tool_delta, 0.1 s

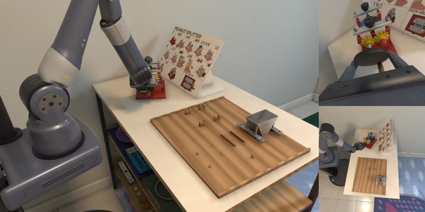R -84 479 1001, -1 60 80, 100 1 1, 90. Base. Camera 1423, -2 51 86, 100 3 0

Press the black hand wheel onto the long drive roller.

R506500507500500500490 B500500500
